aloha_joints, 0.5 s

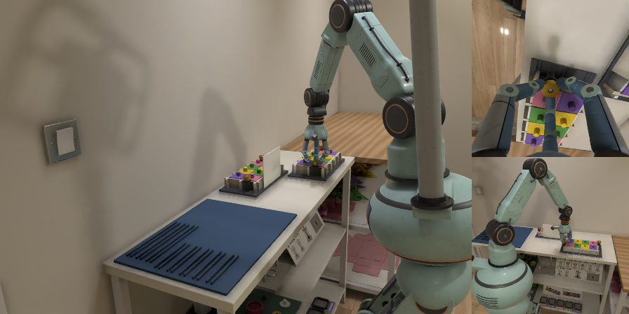R joints 39 31 113 8 31 -30, 337 -289 83, 0 0 -100, 96 -28 0, 23, tips 0 -19 147, 17 9 146, -17 10 146. Torso joints 286. Base. Camera -110 1157 537, 47 -84 -28, -88 -48 -4
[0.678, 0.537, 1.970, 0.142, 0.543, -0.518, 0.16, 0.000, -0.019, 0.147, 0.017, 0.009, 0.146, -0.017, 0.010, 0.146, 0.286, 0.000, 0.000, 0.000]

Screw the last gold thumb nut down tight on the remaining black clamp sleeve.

[0.677, 0.538, 1.968, 0.146, 0.550, 0.553, 0.06, 0.000, -0.003, 0.139, 0.000, -0.003, 0.137, -0.002, 0.000, 0.138, 0.286, 0.000, 0.000, 0.000]
